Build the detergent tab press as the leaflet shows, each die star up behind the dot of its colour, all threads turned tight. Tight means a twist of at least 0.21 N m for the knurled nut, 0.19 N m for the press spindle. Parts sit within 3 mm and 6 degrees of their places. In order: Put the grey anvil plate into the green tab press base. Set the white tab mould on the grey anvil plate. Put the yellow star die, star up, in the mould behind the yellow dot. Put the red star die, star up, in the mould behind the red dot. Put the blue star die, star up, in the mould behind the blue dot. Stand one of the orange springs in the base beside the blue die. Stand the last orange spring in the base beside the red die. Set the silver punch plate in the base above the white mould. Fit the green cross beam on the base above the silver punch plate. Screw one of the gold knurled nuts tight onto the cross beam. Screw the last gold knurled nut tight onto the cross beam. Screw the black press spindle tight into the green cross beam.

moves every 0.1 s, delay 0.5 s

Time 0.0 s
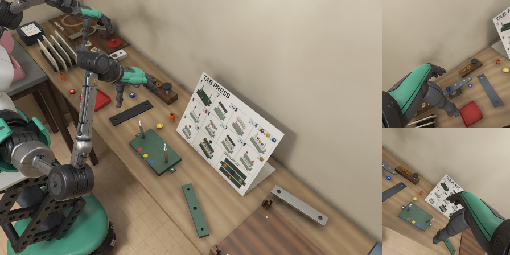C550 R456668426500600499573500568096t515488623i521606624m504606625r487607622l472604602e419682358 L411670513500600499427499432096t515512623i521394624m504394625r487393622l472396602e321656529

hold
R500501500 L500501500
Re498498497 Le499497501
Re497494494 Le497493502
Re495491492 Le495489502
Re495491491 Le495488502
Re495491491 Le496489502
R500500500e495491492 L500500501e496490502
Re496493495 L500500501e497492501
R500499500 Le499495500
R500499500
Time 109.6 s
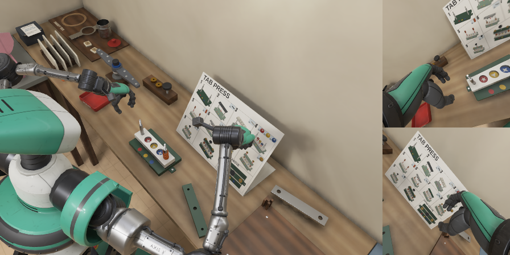C550 R534701398500600500553500585038t515520624i523573625m506573625r490540566l479539559e506688301 L431722468502600498431500428039t515480624i524426626m506426625r490460566l479461559e326678466

L460508537501498501500
L461508537501498501500
L461509537500498500500
L460509538500498500500
L460509537500498500500
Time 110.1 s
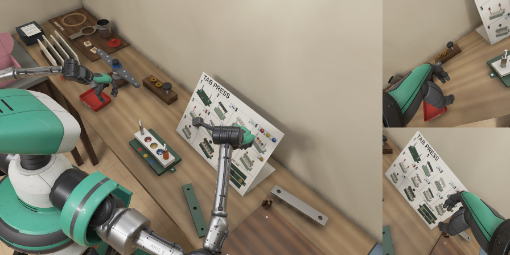C550 R534702398500600500553500585038t515520624i523573625m506573625r490540566l479539559e506688301 L409727489501600498434499425039t515480624i524426626m506426625r490460566l479461559e306685457

L461508537501498500500
L461508537501498500500
L460508537501498501500
L460509537500498501500
L461509537500498500500
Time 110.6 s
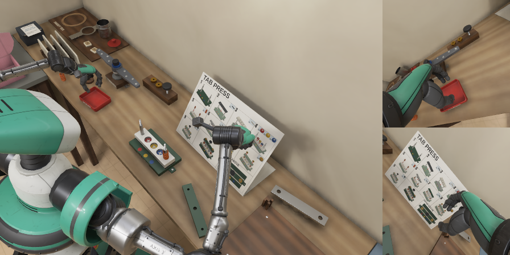C550 R534701397500600500553500585038t515520624i523573625m506573625r490540566l479539559e506688301 L388732509501600498436499423039t515480624i524426626m506426625r490460566l479461559e297688449

L461509537501498500500
L460509537501498500500e505499507
L460509537501498500500e509497510
L461508538501498500500
L461511537501498501500
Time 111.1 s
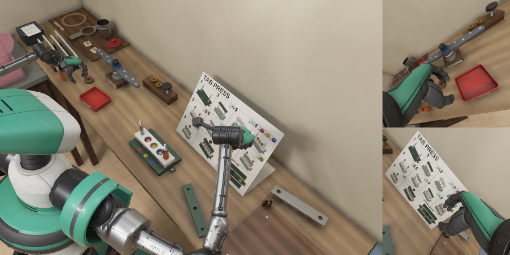C550 R534701397500600500553500585038t515520624i523573625m506573625r490540566l479539559e506688301 L366736530500600498439499421039t515480624i524426626m506426625r490460566l479461559e296689448

L463513535501498501500
L473516525
L485517515501499500500
L494511506
L498504501
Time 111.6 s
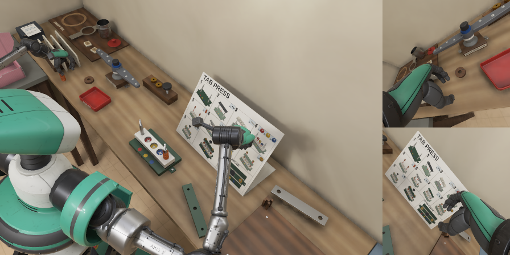C550 R534701397500600500553500585038t515520624i523573625m506573625r490540566l479539559e506688301 L345741550501600499442500419039t515480624i524426626m506426625r490460566l479461559e302689454

hold
hold
L500505494
L500510490
L500514492
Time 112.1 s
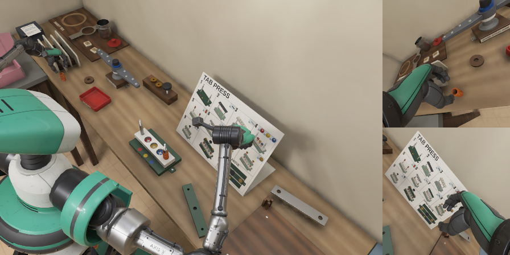C550 R534701398500600500553500585038t515520624i523573625m506573625r490540566l479539559e506688301 L335748560500600500443500418039t515480624i524426626m506426625r490460566l479461559e309691459

L500515497
L500511499499500500500
hold
hold
Lt500497500i500504500m500503500
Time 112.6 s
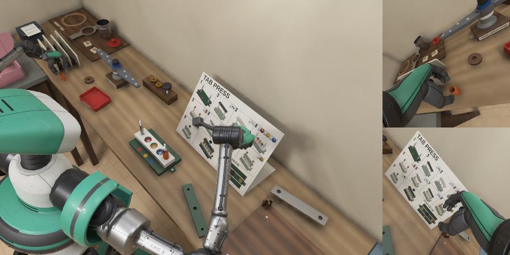C550 R534701398500600500553500585038t515520624i523573625m506573625r490540566l479539559e506688301 L335751557500600500443500418039t515480624i524426626m506426625r490460566l479461559e306692457

Lt500495500i500506500m500505500
Lt500495500i500506500
Lt500496500i500506500m500505500
Lt500496500i500506500m500505500
Lt500496500i500506500m500505500
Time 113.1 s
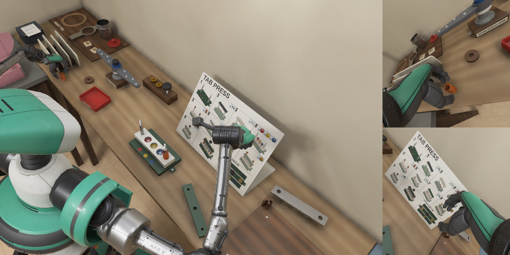C550 R534701398500600500553500585038t515520624i523573625m506573625r490540566l479539559e506688301 L335755557500600500444500417039t515480624i524426626m506426625r490460566l479461559e306693457

Lt500496500i500507500m500505500
Lt500496500i500507499m500505500
Lt500496500i500507499m500505500
L500500500t500498499i499502499m500501499
Lt501492498i499503499m500502499r500500499l500500499
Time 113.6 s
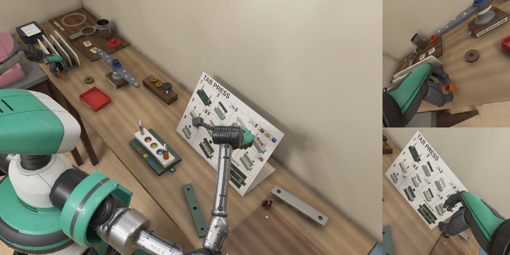C550 R534701398500600500553500585038t515520624i523573625m506573625r490540566l479539559e506688301 L335755557500600500444500417024t515474624i524436626m506434625r490460566l479461559e306693457

Lt501486496i498505498m500504498r500500497l501500497
Lt501485496i498507498m500506498
Li498508497m500507497r500500497l501499497
Li499509497r500500497l501500497
Lr500500497l500500498
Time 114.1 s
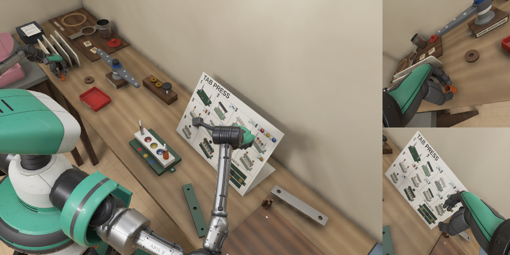C550 R534701397500600500553500585038t515520624i523573625m506573625r490540566l479539559e506688301 L335755557500600500444500417017t515472625i524442626m506438625r490460566l479461559e306693457

Lt501486496i499508498r500500497l500500498
L500497500
L500486499r500499497l500499498
L503474497
L516469486500502501500
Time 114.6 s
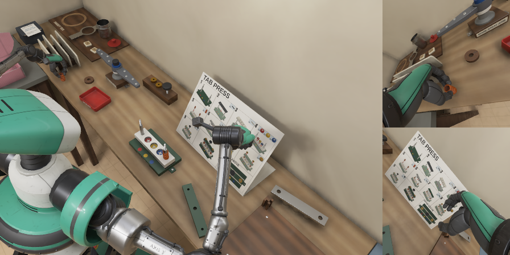C550 R534701397500600500553500585038t515520624i523573625m506573625r490540566l479539559e506688301 L335755557500600500444500417015t515470624i524442625m507438625r490460561l479461555e306693457

L529471475t502486496r499499499l500499499
L537477468500502500500
L539482466500503500500
L540486466500503500500r500499499l500499499
L541487465500503499500
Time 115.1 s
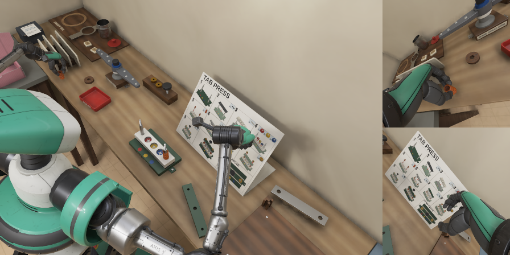C550 R534701398500600500553500585038t515520624i523573625m506573625r490540566l479539559e506688301 L336748556500600500443500418015t515470624i524443626m507438625r490459557l479460552e303691455

L541488465499503500500
L541489465499503500500
L542489465
L541489465500502500500e503496504
L541489465500503500500e504494506
